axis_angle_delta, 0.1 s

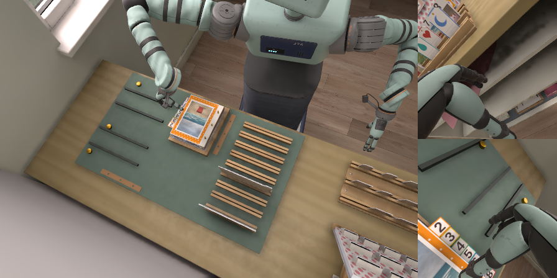R 387 -385 862, 6 34 -94, -16 -92 -34, 59, tips 12 -9 104, 13 88 104, 5 36 66. L 287 383 720, -1 0 -100, -100 0 1, 81, tips 13 10 103, 18 -89 104, 3 -90 105. Base. Camera 839 -5 1832, -34 -19 -92, -26 96 -10

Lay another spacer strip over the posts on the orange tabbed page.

right gripper: 6.0; thumb: 0.0 -0.1 0.0; index: 0.0 0.1 0.0; middle: 0.0 0.0 -0.3
